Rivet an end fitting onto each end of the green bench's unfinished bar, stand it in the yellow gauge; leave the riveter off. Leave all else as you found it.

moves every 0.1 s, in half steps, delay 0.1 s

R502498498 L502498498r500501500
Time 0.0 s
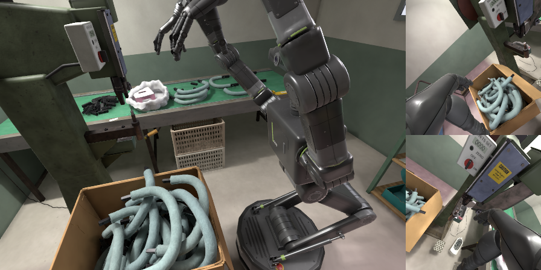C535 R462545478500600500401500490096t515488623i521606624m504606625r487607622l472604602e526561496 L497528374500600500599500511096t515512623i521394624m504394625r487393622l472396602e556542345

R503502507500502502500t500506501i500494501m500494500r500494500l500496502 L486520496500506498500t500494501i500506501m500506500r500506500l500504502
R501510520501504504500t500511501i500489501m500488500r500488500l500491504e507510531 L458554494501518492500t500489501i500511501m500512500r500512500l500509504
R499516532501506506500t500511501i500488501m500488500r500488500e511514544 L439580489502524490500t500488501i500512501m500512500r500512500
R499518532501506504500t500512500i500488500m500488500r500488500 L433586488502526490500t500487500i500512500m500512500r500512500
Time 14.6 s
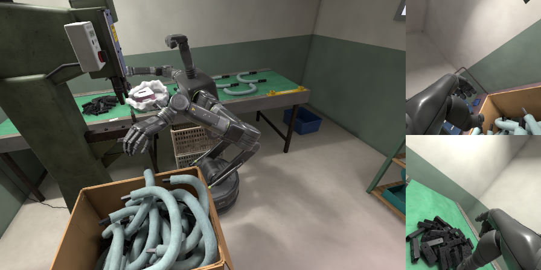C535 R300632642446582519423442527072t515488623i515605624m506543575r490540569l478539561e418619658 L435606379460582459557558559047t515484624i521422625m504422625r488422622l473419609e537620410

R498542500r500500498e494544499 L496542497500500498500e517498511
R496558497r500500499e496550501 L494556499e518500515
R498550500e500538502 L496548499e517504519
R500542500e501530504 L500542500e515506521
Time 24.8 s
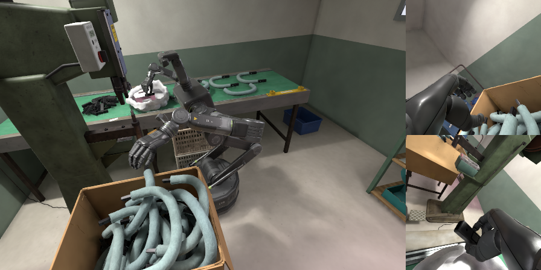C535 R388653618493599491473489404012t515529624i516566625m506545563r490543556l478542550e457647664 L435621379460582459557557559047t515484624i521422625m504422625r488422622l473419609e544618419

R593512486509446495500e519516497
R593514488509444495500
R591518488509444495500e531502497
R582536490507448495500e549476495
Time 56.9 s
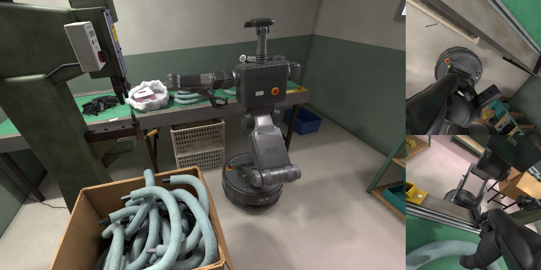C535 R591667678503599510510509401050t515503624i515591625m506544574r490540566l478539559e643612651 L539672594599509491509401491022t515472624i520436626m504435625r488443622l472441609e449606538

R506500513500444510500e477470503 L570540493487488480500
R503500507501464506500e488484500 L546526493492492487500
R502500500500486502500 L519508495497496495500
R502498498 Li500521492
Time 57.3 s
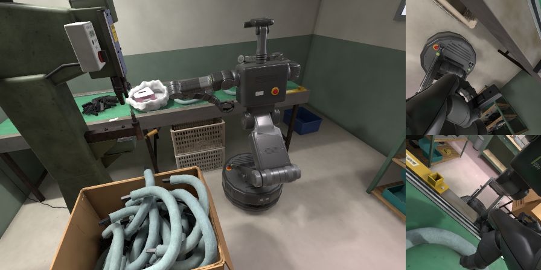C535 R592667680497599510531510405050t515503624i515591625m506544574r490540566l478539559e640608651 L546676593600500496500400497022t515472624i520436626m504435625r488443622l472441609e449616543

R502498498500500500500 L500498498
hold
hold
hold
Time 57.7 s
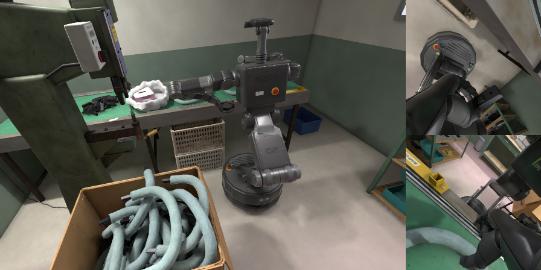C535 R592667680497599510531510405050t515503624i515591625m506544574r490540566l478539559e640608651 L546676593600501496501400497022t515473624i522436626m504435625r488443622l472441609e449616542

L500500500
R503498496
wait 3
Ri500501500m500500501
Rt500496500i502505500m499500511r500499505l501499501
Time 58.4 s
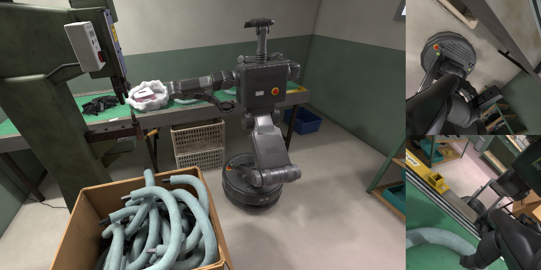C535 R592667679497599510531510405050t515503624i515591625m506544574r490540566l478539559e641608651 L546676593600501496501400497022t515473624i522436626m504435625r488443622l472441609e449616542

Rt500491500i504510500m498509532r499501525l502497513 L502498498
Rt500488499i505512499m498538546r497526550l499509538
Rt500489499i504510499m498559537r497556549l493541547
Rm500551517r499558528l491565528 Lt505473490m500508497
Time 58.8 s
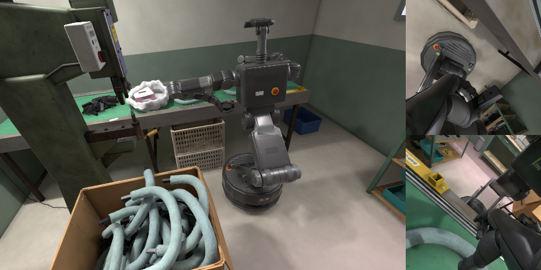C535 R592667679497599510531510405086t515490624i520604625m504578623r488563617l477548599e641608651 L546676593600501496501400497022t515473624i522436626m504435625r488443622l472441609e449616542

Rm500525502r500540506l494553505 L502498498
Rm500509499r500519498l499527493
Rm500504500l501509495
Rr500504499
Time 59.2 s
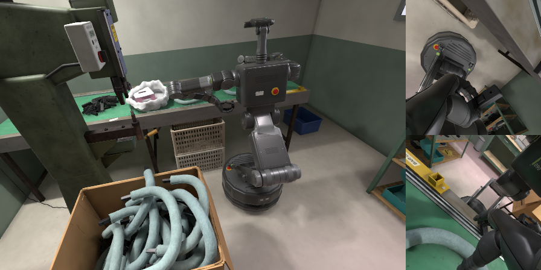C535 R592667679497599510531510405096t515488623i521604625m504606625r487606622l473601604e641608651 L546676593600501496501400497022t516472624i522436626m504435625r488443622l472441609e449616542

Rt500505501i500499500m500499500r500499500l500498501
R500514502t500512502i500493501m500492500r500493500l500494503
R497538506t500516501i500489500m500488500r500488500l500490504
R495554505t500513500m500488500r500489500l500495502
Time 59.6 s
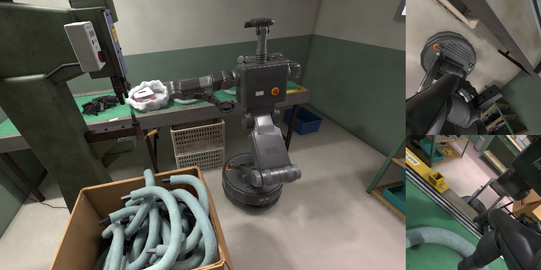C535 R591671680497599510530510405083t515499625i520595627m504599625r487599622l473594607e639610651 L546676593600501496501400497022t516472624i522436626m504435625r488443622l472441609e449616542

R495554505t500505500i501496498m500488500r500488500l499495502
R497546504t500503500i501499499m500495500r500495500
R499540504t500502500i500495500m500495500r500495500
R500536502t500508500i500497500m500501500
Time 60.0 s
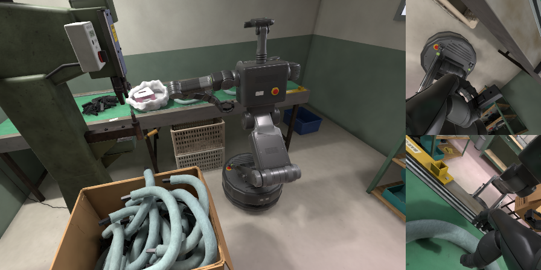C535 R590681681497600509530510405069t515506624i521590625m504589625r487589622l472589609e636616650 L546676593600501496501400497022t516472624i522436626m504435625r488443622l472441609e449616542

R502534502t500501500i500499500m500499500r500499500l500501499e488514498
R502524500i500499500m500499500e492508499
R500510500i500498500m500498500r500499500
Rr500499500l500502499
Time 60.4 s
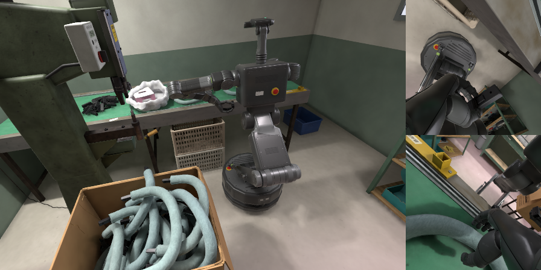C535 R590687682497600510530510405065t515508624i521587625m504587625r487588622l473586610e634619650 L546676593600501496501400497022t516472624i522436626m504435625r488443622l472441609e449616542

Rt500501500m500499500l500503499
Rt500505500i500495500m500495500r500495500l500500499
Ri500495500l499500499
Rt500504500i500495500m500495500r500495500l499500499
Rt500504500i500495500m500495500r500495500l499502499
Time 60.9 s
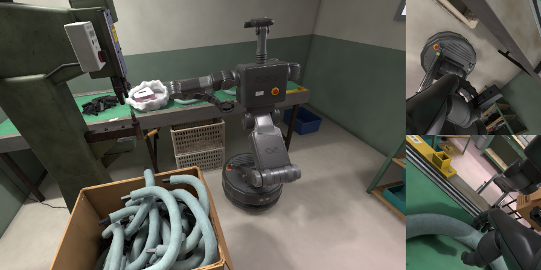C535 R590687682497599510531510405056t515511624i521582625m504583625r488583622l473583611e634619650 L546676593600501496501400497022t516472624i522436626m504435625r488443622l472441609e449616542

Rt500504500i500495500m500495500r500495500l499503498
Rt500504500i500495500m500495500r500495500l499507498
Rt500504500i500495500m500495500r500495500l499508498
Rt500504500i500495500m500495500r500495500
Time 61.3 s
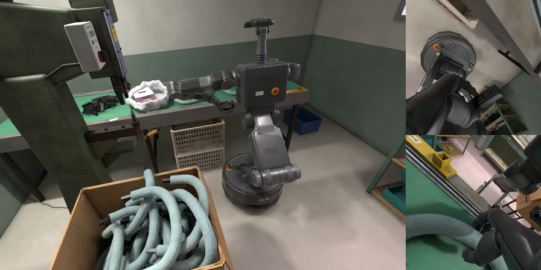C535 R590687682497599510531510405045t515516624i521576625m504576626r488576622l473586610e634619650 L546676593600501496501400497022t516472624i522436626m504435625r488443622l472441609e449616542

Rt500504500i500501500m500500499r500495500
Rt500504500i500502500m500501500r500495500
Rt500504500m500502500r500495500
Rt500504500r500500499
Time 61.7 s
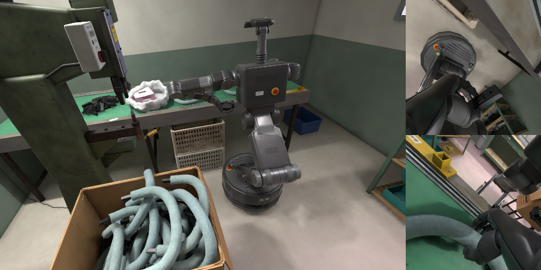C535 R590687682497599510531510405041t515520625i521576625m504576625r487572622l472590609e634619650 L546676593600501496501400497022t516472624i522436626m504435625r488443622l472441609e449616542

Rt500501500
Rt501512497i500493499m500496499r500498499
R502498498t502529491i500484497m500491498l500499500
Rt505543481i499477494m500487496r500495499l500498501
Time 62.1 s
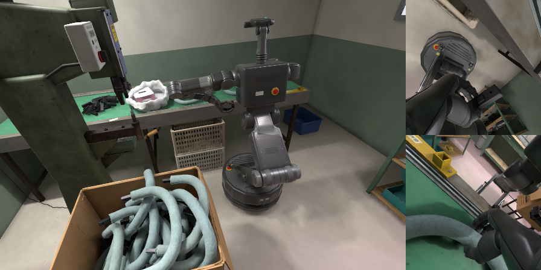C535 R590687682497599510531510405034t516525624i521573625m504574625r487572621l472589609e634619650 L546676593600501496501400497022t516472624i522436626m504435625r488443622l472441609e449616542

Rt505542480i499477493r501493499
Rt505541480i499475492m500486496l500498501
Rt504540481i500474492
Rm501486496r500493498l501500500
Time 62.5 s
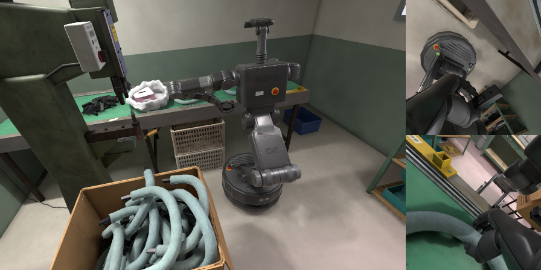C535 R590687682497600509531510405029t517529623i521572625m504572625r488571621l472587610e634619650 L546676593600501496501400497022t516472624i522436626m504435625r488443622l472441609e449616542

Rr500493498l500501500 Lt504473491i498521492m501508497
R502488498
R502462498
R502438498
R500428498
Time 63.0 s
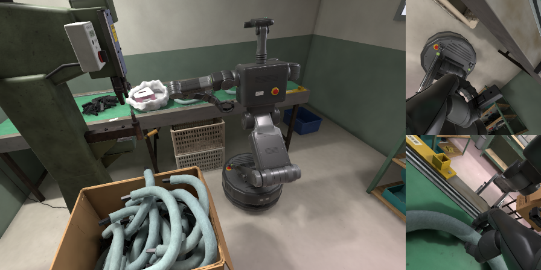C535 R590682682497600509531510405026t517530623i522571625m504571625r487569621l472587610e636616650 L546676593600501496501400497022t516473624i522436626m505436625r488443622l472441609e449616542

R500434498500504500500
R498444500502514500500e506470501
R496458499502528500500e508476501
R494472499502544500500t502535482r501494499e514486502
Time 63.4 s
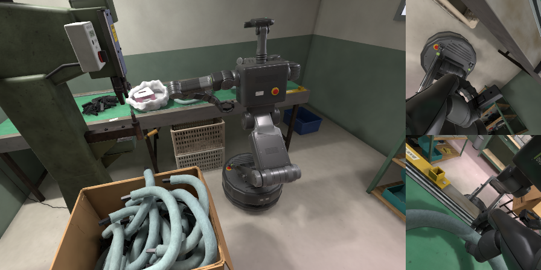C535 R589669682498599511521511403023t517532623i522570624m504570624r487568621l472587610e637610651 L546676593600501496501400496022t516473624i522436626m505436625r488443622l472441609e449616542

R492482499502556498500
R492488501504560499500t502538481i499475492m500486496
R492492501504560499500
R490496498502560500500
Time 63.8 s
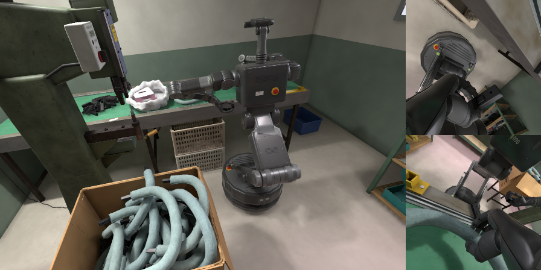C535 R588667682504599512481513403021t517532623i522568625m504568624r488566621l472587610e642610651 L546676593600501496501400497022t516473624i522436626m505436625r488443622l472441609e449616542

R490494500502560500500r500495499e535496497
R490494500504560501500e537492498
R490492500504560499500e537492498
R492494499502560498500r500494498e537496496
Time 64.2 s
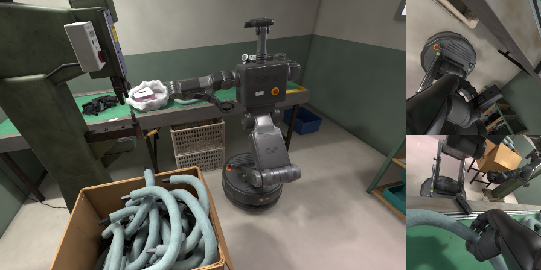C535 R585666683510599511442514420018t517533623i522567624m504567624r488565621l472587610e649609650 L546676593600501496501400497022t516473624i522436626m505436625r488443622l472441609e449616542

R492496501502560498500e535494495
R490494500504560501500e535490495
R490496500504560501500e537490494
R492496501504560499500e533486493
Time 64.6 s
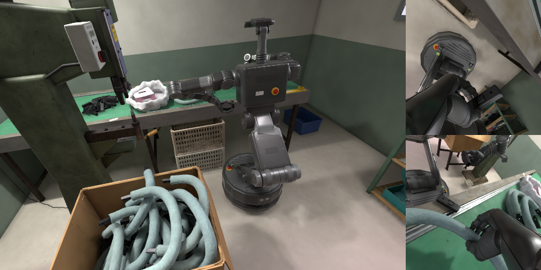C535 R583666683514599507417516447017t517534623i522566624m504566624r488564620l472587610e657607649 L546676593600501496501400497022t516473624i522436626m505436625r488443622l472441609e449616542

R492498501502560498500e525484494
R490496502500560498500e517478495
R491496503500560498500
R492498501500560498500
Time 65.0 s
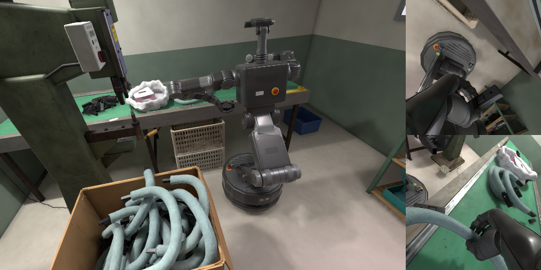C535 R581666683518598501402518492015t517535623i522565624m504565624r488564620l472587610e661604648 L546676593600501496501400496022t516473624i522436626m505436625r488443622l472441609e449616542

R492500501500562498500t501534482i498479492
R492500501498562498500t501537480i498476491m501488496 Li497522491
R491500503498560498500e492468499
R491500503498560498500e484462500
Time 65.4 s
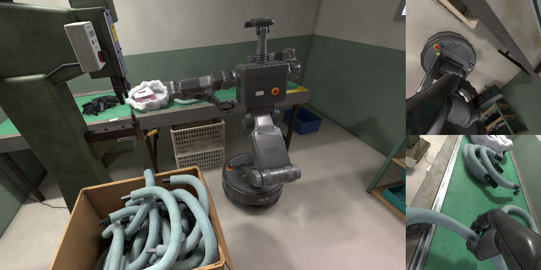C535 R579667684518598492408520534014t516535623i521564624m505565624r488563620l472587610e661599647 L546676593600501496501400497022t516473625i518436626m505436625r488443622l472441609e449616542

R491500503498562498500 Li501520492
R492500501498562498500
R492500501498560498500
R492502501498560498500
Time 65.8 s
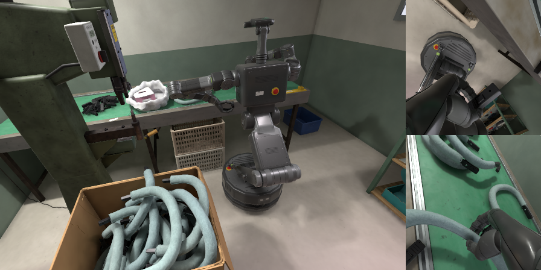C535 R577668684515598485427521565014t516535623i521564624m505564624r488563620l472587610e657592647 L546676593600501496501400497022t517473625i518436626m505437625r488443622l472441609e449616542

R492502501498560498500
R492504501498562498500e464478500 Lt501472491m500506498
R494506501498558498500e457480502
R496516501498548498500
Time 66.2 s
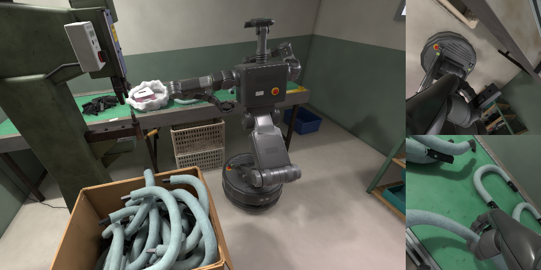C535 R575669684508597478461523589014t516535623i521564624m505564624r488563620l472587610e650588648 L546676593600501496501400496022t517473625i518436626m505437625r488443622l472441609e449616542

R498532500500534498500
R500546500500518498500
R502554498 Lt500473490
R502550498
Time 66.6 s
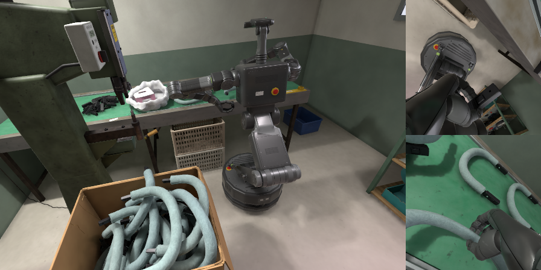C535 R574677685505597477481524595014t516535623i521564624m505564624r488563620l472587610e646593649 L546676593600501496501400496022t517473625i518436626m505437625r488443622l472441609e449616542

R500540498
R500530498
R502522498
hold
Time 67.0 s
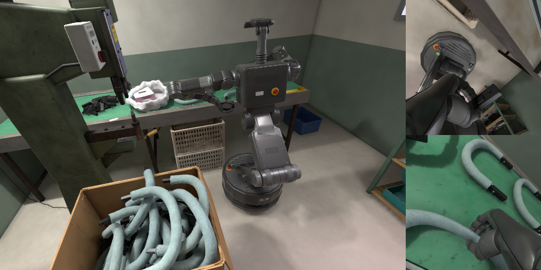C535 R574686685505597477481524595014t515535623i521564624m505564624r488563620l472587610e644597650 L546676593600501496501400496022t516473625i518437625m505436625r487443622l472441609e449616542

hold
hold
R502498498t502525489i499485495m500493498r500497499
Rt500506498i500496499m500498499r500499500
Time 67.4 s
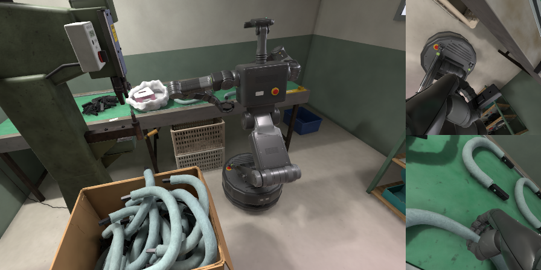C535 R574686685505597477481524595014t516535623i521564624m505565624r488563620l472587610e644598650 L546676593600501496501400497022t516473625i518437625m505436625r487443622l472441609e449616542

Rt500499500i500501500m500501500r500501500
Rt500499500i500501500m500501500r500502500l500502499
Rt500499500i500502500m500502500r500503500l500503499
Rt500499500i500502500m500502500r500503500l500504499
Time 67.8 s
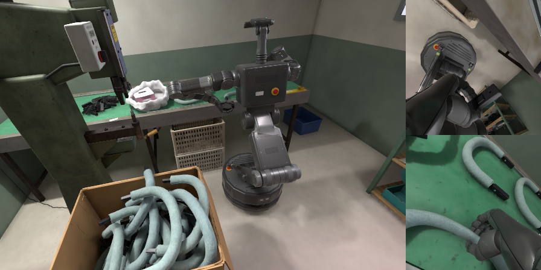C535 R574686685505597477481524595020t516532624i521567625m505567625r488566620l473588610e644598650 L546676593600501496501400497022t516473625i518437625m505436625r487443622l472441609e449616542

Rt499491500i500507500m500508500r500507501l499508497
Rt499482500i500515500m500515500r500513501l500511495
Rt500479501i499521500m499519500r500515501l500510495 Lt500473491i502520493r500501499
Ri500515500m499513500r500513500l500509496
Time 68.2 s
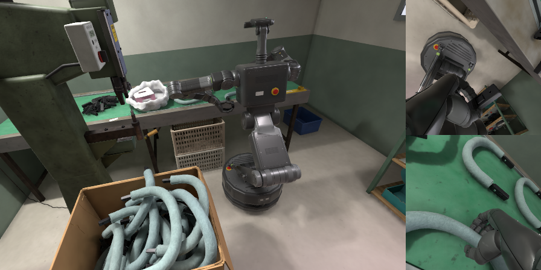C535 R574686685505597477481524595051t515516624i521582625m505582625r488578621l472598605e644598650 L546676593600501496501400497022t515473625i519437626m505436625r487443622l472441609e449616542

Ri500505500m499504500l500504498
Rt500497500i500498501
Rl500501500
Ri500498500l500499501 Lt505473490m500509496r500499501
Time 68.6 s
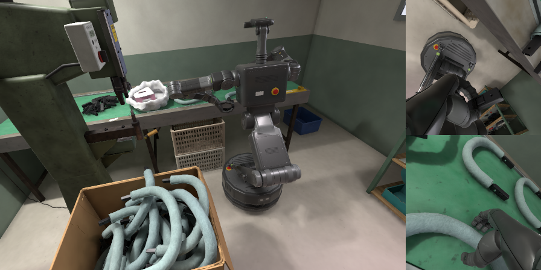C535 R574686685505597477481524595062t515509624i521586626m504586625r488585621l472603603e644598650 L546676593600501496501400497022t512473624i522438626m505435626r488444621l472441609e449616542

hold
Rl500497502
Rl500498501
Rl500497501
R500476502l500497501e498484498 L502500502t505473491
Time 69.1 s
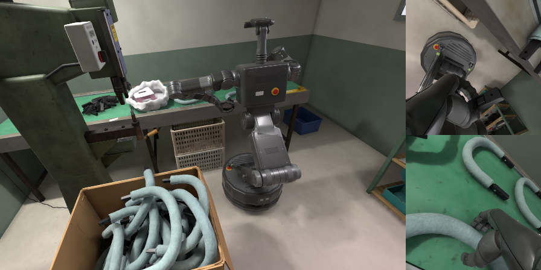C535 R574686685505597477481524595062t515508624i521585625m504586625r488585621l472599605e644598650 L546676593600501496501400497022t513473624i522438626m505435625r487443622l472441609e449616542

R497448510t500501500l500502499e503470494 L501502508498500500500
R490436502502488502500t500503500i500498500l500500501e507464493 L500502514496500499500
R484444487501474504500t499500500i500499500l500493503 L500502514496500499500
R473460467503458507500t499500500m500499500l501487504 L500504514496500497500t506472491m499508497
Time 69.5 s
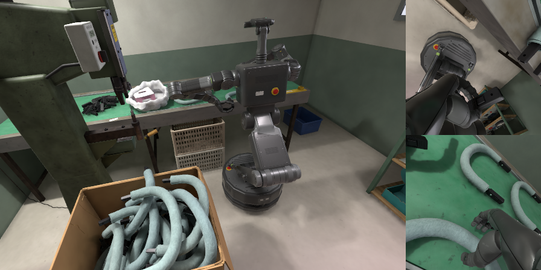C535 R572676685506597478473523593060t515510624i521584625m504586625r488585621l472596607e646592649 L546677595600500496500400499022t514473624i522438626m505435625r487443622l472441609e449619544

R464470456504446511500t500499500l500491503 L500504514
R462480446504438511500l500497500 L500502514498498500500
R460482443504436511500l500498500e510502500 L500502514496498499500
R460486443504438511500l499503499e504506501 L500502514
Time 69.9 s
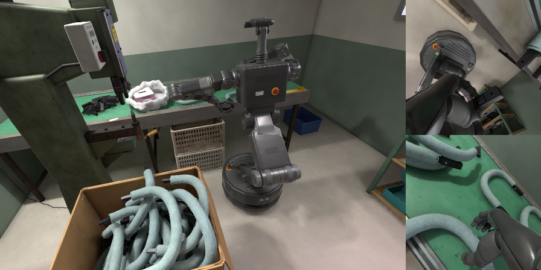C535 R565672676507598483440518578060t515509624i521584625m504585625r488585621l474583611e649592649 L545678598600499497499400501022t516473625i522437626m504435625r487443622l472441609e449622545

R460488445502438510500l499505498e502514502 L500504514496500499500
R460494443500438512500e501526504 L500504514
R462498446498438512500 L502504514496500497500
R462502446496438512500 L500504514
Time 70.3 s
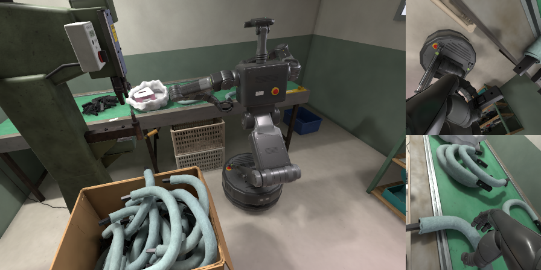C535 R555670664506599488409510540060t515509624i521584625m504585625r488585621l474583611e649596649 L545679602600498497498400503022t516473625i522437626m504435625r487443622l472441609e450625547

R462506448494438511500 L500502514496500499500
R461510450494438511500 L500502514
R465514452496436512500 L500502514496498499500
R474522462498452510500 L500504514
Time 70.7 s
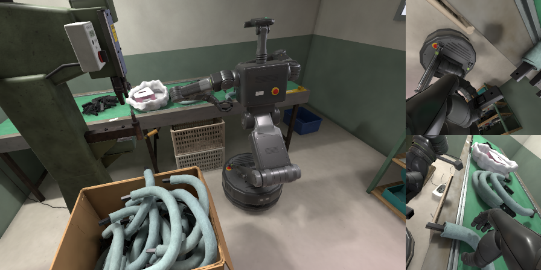C535 R547672654504599486400504496060t515509624i521584625m504585625r488585621l474583611e644609651 L545680605600497497497400506022t516473625i522437626m504435625r487443622l472441609e451627549

R484530473499474506500e478534501 L500504514496500497500
R494540487 L502502514
R499548494t500501500i500499500r500499500l499506498 L500502514496500499500
R502536498t500505500i500495500m500495500r500495500l499502499 L500500510
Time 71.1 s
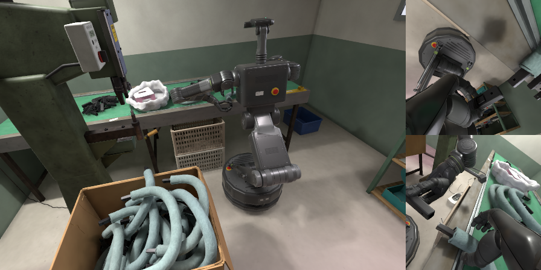C535 R544679650503599486401501484060t515509624i521584625m504585625r488585621l474584611e641616650 L544681608600496497496400508022t516473625i522437626m504435625r487443622l472441609e451630552

R502516498500500500500l499502499
Rt500505500i500495500m500495500r500495500l499502499
Rt500504500i500495500m500496500r500495500l499503498
Rt500504500i500495500m500496500r500495500l499503498
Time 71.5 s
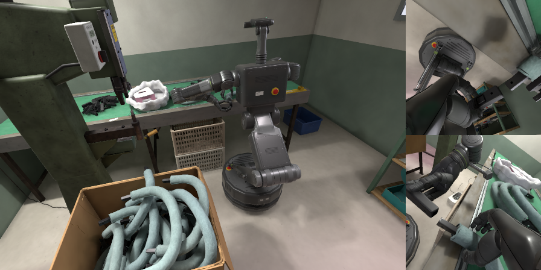C535 R544683650503599486401501485048t515515624i521577625m504579625r488579621l473583611e640618650 L544681609600496497496400509022t516473625i522437626m504435625r487443622l472441609e451631552

Rt500504500i500495500m500496500r500495500l499506498
Rt500504500i500495500m500496500r500495500l499508498
Rt500499500i500495500m500496500r500496500
Ri500495500m500496501r500496500
